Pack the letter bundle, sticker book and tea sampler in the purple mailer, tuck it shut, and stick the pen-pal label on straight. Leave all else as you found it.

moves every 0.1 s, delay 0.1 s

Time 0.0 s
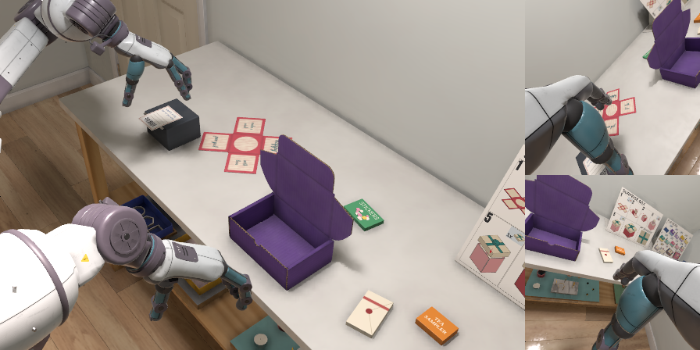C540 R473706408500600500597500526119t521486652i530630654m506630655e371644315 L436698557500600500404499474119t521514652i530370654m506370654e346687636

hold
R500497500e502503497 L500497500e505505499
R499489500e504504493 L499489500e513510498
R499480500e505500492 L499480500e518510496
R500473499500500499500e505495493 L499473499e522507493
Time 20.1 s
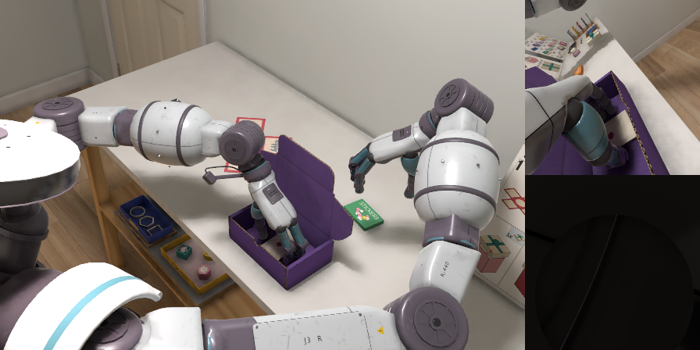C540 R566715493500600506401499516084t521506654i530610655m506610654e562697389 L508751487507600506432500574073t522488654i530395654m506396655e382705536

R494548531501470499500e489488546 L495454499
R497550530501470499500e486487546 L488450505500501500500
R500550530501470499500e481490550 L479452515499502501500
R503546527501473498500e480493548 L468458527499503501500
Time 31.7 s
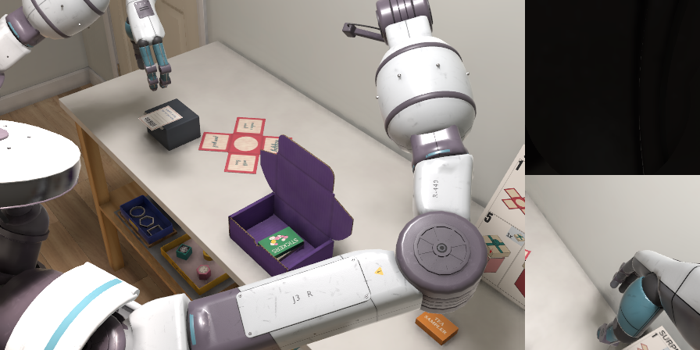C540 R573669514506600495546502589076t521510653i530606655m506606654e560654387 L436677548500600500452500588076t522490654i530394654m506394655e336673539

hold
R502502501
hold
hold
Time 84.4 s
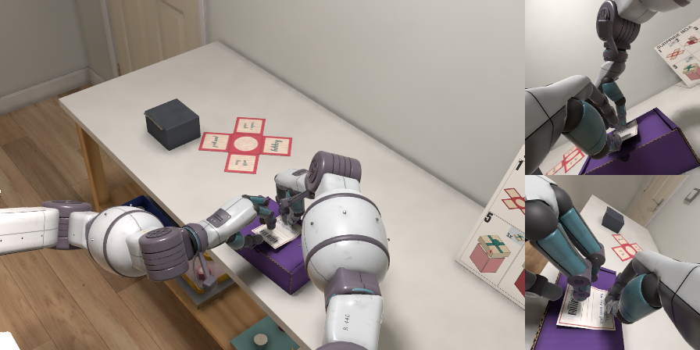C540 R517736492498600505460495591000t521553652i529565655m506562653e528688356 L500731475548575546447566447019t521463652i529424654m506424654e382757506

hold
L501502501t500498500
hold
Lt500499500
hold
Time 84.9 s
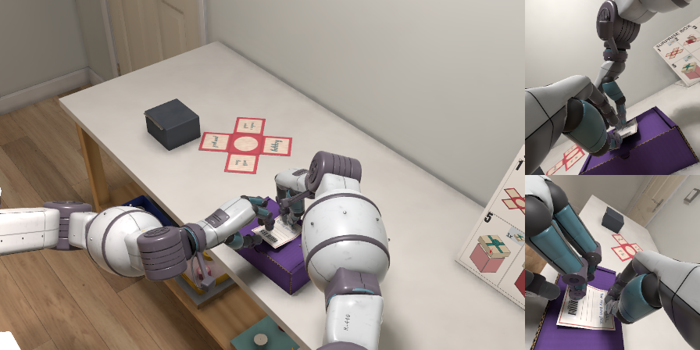C540 R517736492498600505460494591000t521553652i530565655m506561653e528688356 L500731475547575545447566446016t521461653i529424654m506424654e382757506

hold
L502502502
L503503503
L504504503
L503503503
L502502502
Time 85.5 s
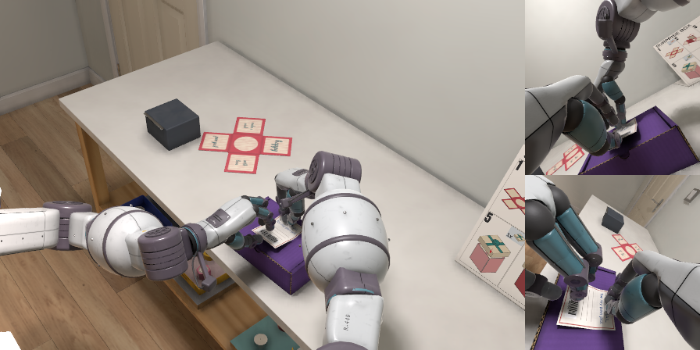C540 R517736492498600505460494591000t521553652i530565655m506561653e528688356 L500732475547576545447566446016t521460653i529424654m506424654e382757506

hold
hold
R502508500 L493497494t500503500i500496500m500496500e500498502
R501500499 L483492490500502500500t500507500i500492500m500493500e497497504
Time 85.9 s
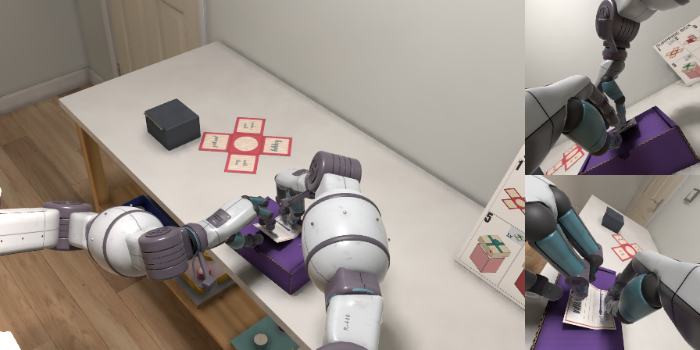C540 R517736492498600505460494591000t521553652i530565655m506561653e528688356 L500732475547575545447566446016t521460653i529424654m506424654e382757506

R496496492 L476490498500508500500t500510500i500490500m500490500e475494516
R491494484 L473492513500514501500t500511500i500489500m500489500e449488528
R487497482 L471494524500518500500t500512500i500489500m500489500e428479536
R486503485 L472496527500519500500t500512500i500489500m500489500e420474536
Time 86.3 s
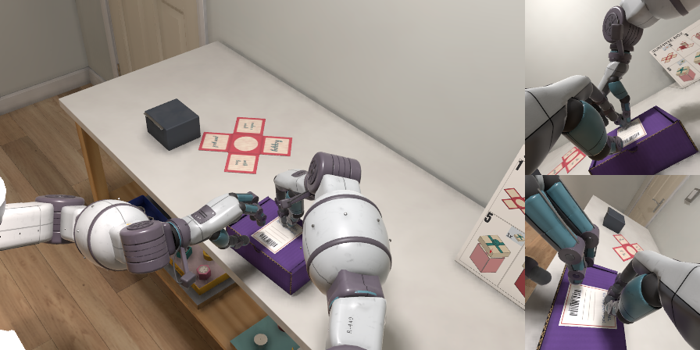C540 R516736491497600504460495591000t521553652i530565655m506561653e528687352 L494729474550575542443566450032t521468653i529416654m506416654e373755512

R491511492 L474498529500520500500t500509500i500491500m500491500e416467533
R497514497 L476497529499520500500e415459529
R500511500 L476498529499520500500
R500509500 L475498530499520500500t500501500
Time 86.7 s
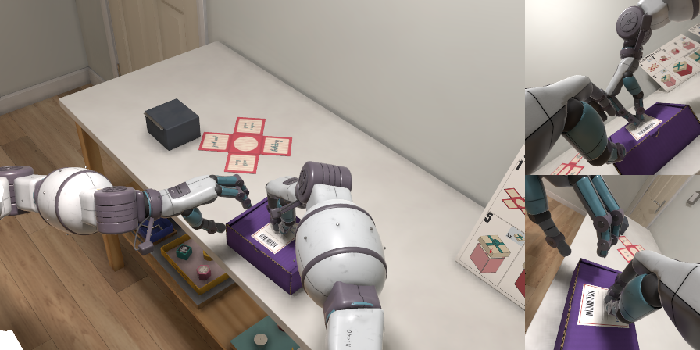C540 R512736486498600505460495591000t521553652i530565655m506562653e529687348 L482727485560576527431565469059t521481653i529403654m506402654e341743524

R500504500 L476498531499520500500
R499498499 L477498530499520500500
R494495494 L478498529499520500500
R489493489e501493489 L479497526499518500500
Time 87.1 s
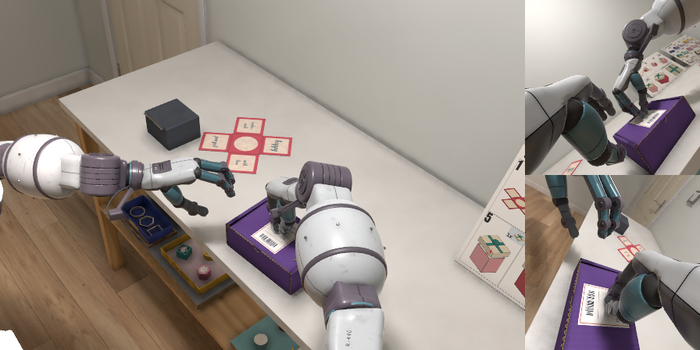C540 R512736485498600504460495591000t521553652i530565655m506562653e529687348 L472726495564576510425565488060t521482653i529402654m506401654e312723529

R486498486e501495486 L485496518499512499500
R486504487e501499486
R491513491e500505491 Le498493501
R498515497e500506496 L501501501499500501500
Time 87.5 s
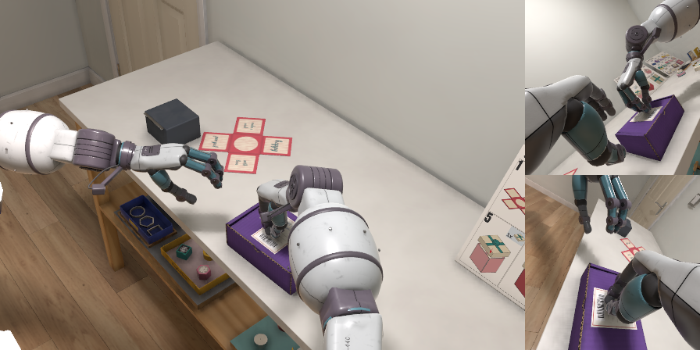C540 R507735481498600505460495591000t521553652i530565655m506562653e529686343 L466725502566575499425566501060t521482653i529402654m506401654e300708530

R500511500t502509497
R500510500
R500503501
R501496501
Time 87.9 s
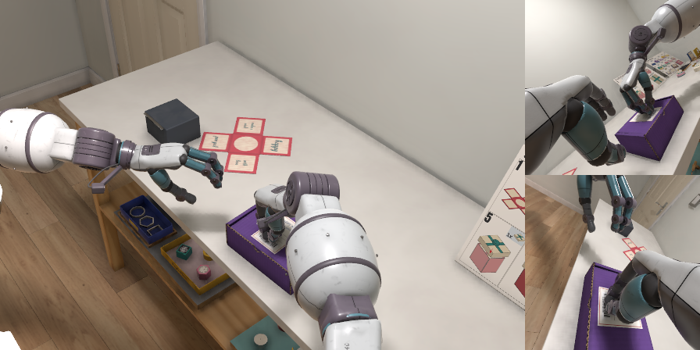C540 R506737480498600505460495591000t520553652i530565655m506562653e529687342 L466724502565576499424565500060t521482653i529402654m506401654e300707530

R500495501 L501501501
R500495500
hold
hold
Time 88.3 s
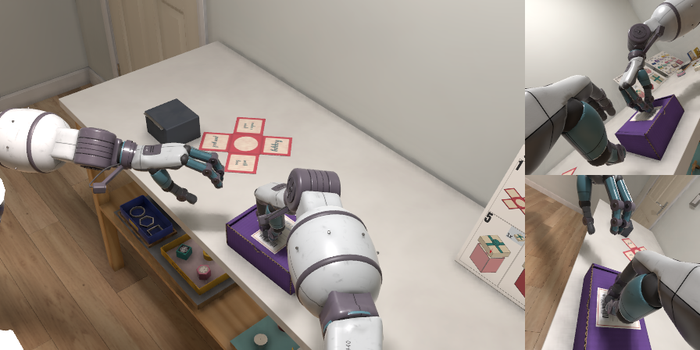C540 R506736480498600504459495591000t521553652i530565655m506562653e529686343 L467725502565576498424565500060t521482653i529402654m506401654e300707530

hold
hold
hold
Rt501503499i500496498m500501500 L499499498
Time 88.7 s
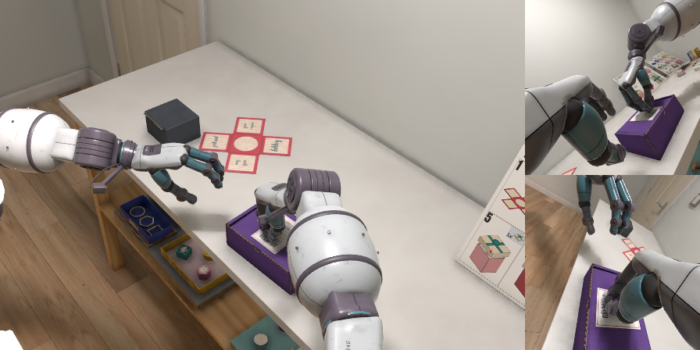C540 R506735480498600504460495591000t521553652i530565655m506562653e529686343 L466725502565576498424565500060t521482653i529402654m506401654e300707530

Rt501500500i500498499
L499499499
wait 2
R500498500
R502487498t500497500i500501500m500504501
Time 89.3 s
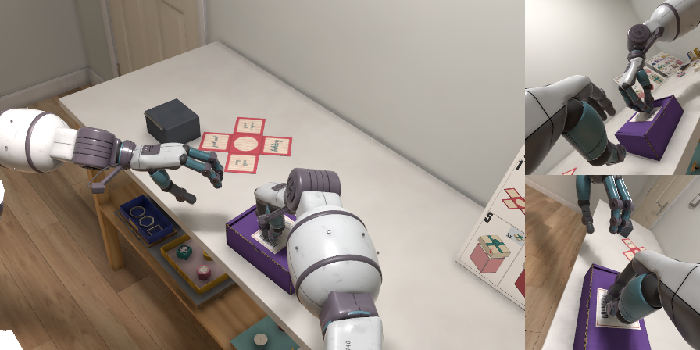C540 R506735480498600504459495591000t521551652i530565655m506563654e529686343 L466725502565576498424565500060t521482653i529402654m506401654e300706530

R504476494t500485501i500513501m500512501e500488494
R512471483t501481501i501523502m500525502e500486483
R519474472t500474501i500524501m500527501e500489473
R526477464t500482500i500517499m500519500e499494465
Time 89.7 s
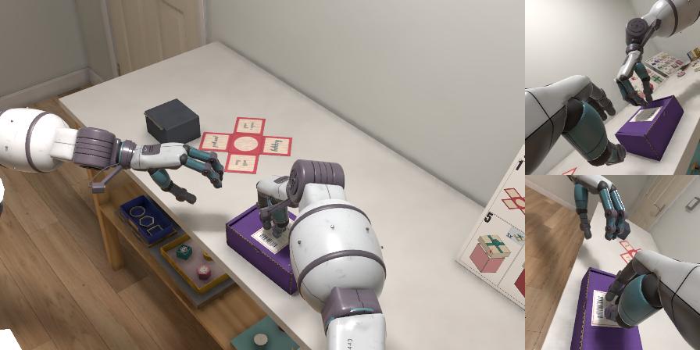C540 R508728477498600505459495591015t521540653i530577656m506575655e529682340 L466724502565576498424565500060t521482653i529402654m506401654e300706530

R527478463e498494465
R526477464
R525478464i499501500
R524478466
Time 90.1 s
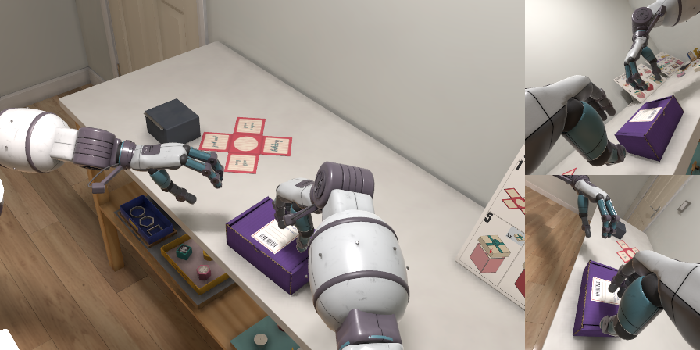C540 R518719463498600505460494591050t521523653i530593655m506593655e529680326 L466725502565576498424565500060t521482653i529402654m506401654e300706530

R521481470e496493476
R513489482
R505496493t501501500
R501501500
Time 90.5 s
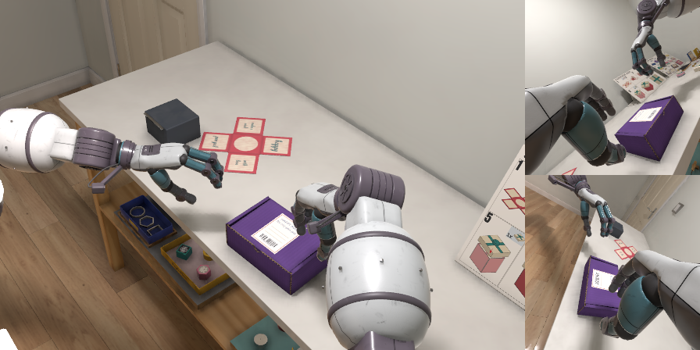C540 R526711451498600505460494591051t521522653i530593655m506593655e527678317 L466724502565576498424565500060t521482653i529402654m506401654e300706530

hold
hold
hold
hold
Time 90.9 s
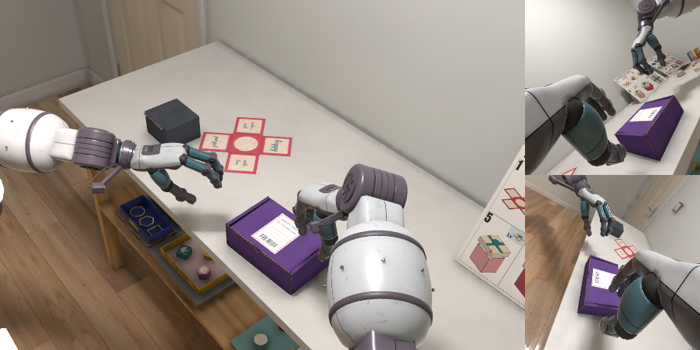C540 R526711451498600505459495591050t522523653i530593655m506593655e527678317 L466725502565576498424565500060t521482653i529402654m506401654e300706530

hold
hold
hold
hold
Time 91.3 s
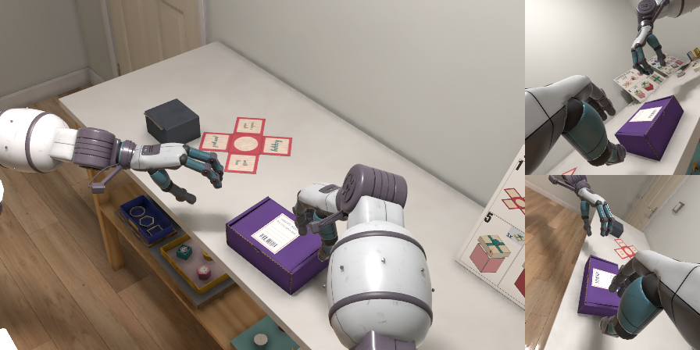C540 R526711451498600505459495591050t522523653i530593655m506593655e527678317 L466725502565576498424565500060t521482653i529402654m506401654e300706530

hold
hold
hold
hold
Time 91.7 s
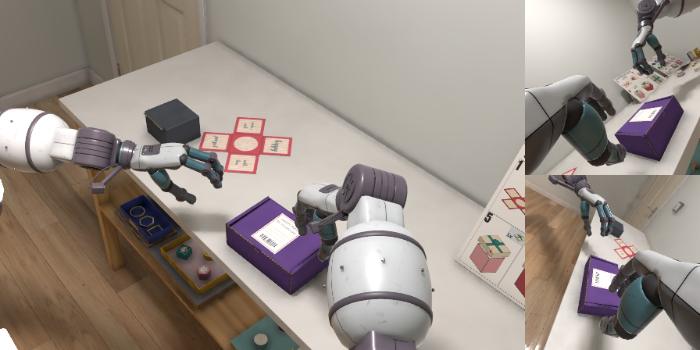C540 R526711451498600505459495591050t522523653i530593655m506593655e527678317 L466725502565576498424565500060t521482653i529402654m506401654e300706530

done
